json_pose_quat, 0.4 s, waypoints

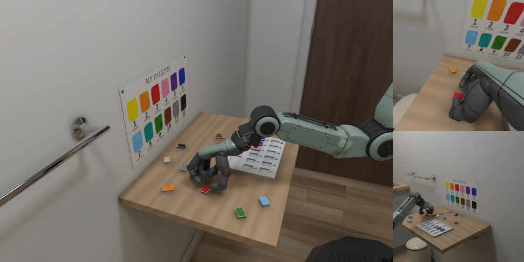R 667 181 820, 15 41 -90, 94 -35 0, 18, tips 22 30 129, 23 82 130, 8 52 89, -14 48 79. Base. Camera 531 823 1375, 21 -85 -48, -98 -22 -3
{"arm": {"position": [0.667, 0.181, 0.820], "rotation": [0.130, -0.801, -0.556, -0.183], "gripper": 0.018, "thumb": [0.022, 0.030, 0.129], "index": [0.023, 0.082, 0.130], "middle": [0.008, 0.052, 0.089], "ring": [-0.014, 0.048, 0.079]}, "base": [0.000, 0.000, 0.000]}

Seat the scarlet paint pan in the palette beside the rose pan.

{"arm": {"position": [0.667, 0.181, 0.810], "rotation": [0.129, -0.801, -0.555, -0.183], "gripper": 0.011, "thumb": [0.022, 0.033, 0.129], "index": [0.024, 0.074, 0.130]}}
